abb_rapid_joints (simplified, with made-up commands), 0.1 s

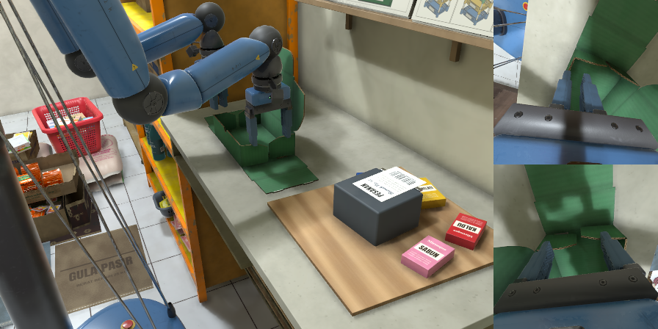R joints -12 10 92 0 -102 -70, 490 -127 943, 1 0 -100, -99 13 -1, 78. L joints -20 8 100 1 -108 -65, 457 77 973, 0 -1 -100, 100 8 0, 19. Torso joints 822. Base. Camera -18 -949 1401, 41 77 -48, 86 -50 -6
T_ROB_R: MoveAbsJ [-12.2,10.2,91.9,-0.2,-101.7,-70.2], v10, fine, tool0;
T_ROB_R: g_MoveTo 78.2;
T_ROB_L: MoveAbsJ [-19.8,8.3,100.0,0.8,-108.1,-65.1], v10, fine, tool0;
T_ROB_L: g_MoveTo 18.5;
Set_torso [822.0];
Set_base [0.0,0.0,0.0];

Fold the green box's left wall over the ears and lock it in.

T_ROB_R: MoveAbsJ [-12.3,10.1,91.1,-0.1,-101.1,-70.1], v40, fine, tool0;
T_ROB_R: g_MoveTo 78.1;
T_ROB_L: MoveAbsJ [-14.6,9.2,98.7,0.8,-108.2,-54.8], v300, fine, tool0;
T_ROB_L: g_MoveTo 0.4;
Set_base [-0.1,0.0,0.0];
